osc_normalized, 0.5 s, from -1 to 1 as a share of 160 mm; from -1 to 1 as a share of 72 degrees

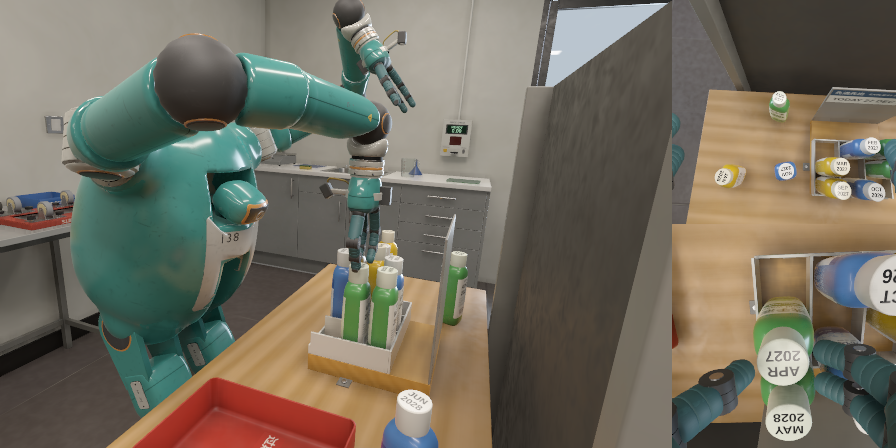R 446 -77 225, 0 -1 -100, 0 100 -1, 38, tips 0 -28 145, 12 27 147, -12 27 147. L 447 196 517, 59 0 -81, -1 -100 -1, 126, tips 0 75 145, 12 -74 147, -12 -74 147. Base. Camera 610 -700 441, -31 92 -23, 94 33 5

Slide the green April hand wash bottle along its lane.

[-0.001, -0.006, -0.116, 0.000, 0.000, 0.000, 0.80, 0.000, 0.077, -0.037, 0.000, -0.050, -0.028, 0.000, -0.050, -0.025, 0.000, 0.000, 0.000, 0.000, 0.000, 0.000, -1.00, 0.000, 0.000, 0.000, 0.000, 0.000, 0.000, 0.000, 0.000, 0.000, 0.000, 0.000, 0.000]
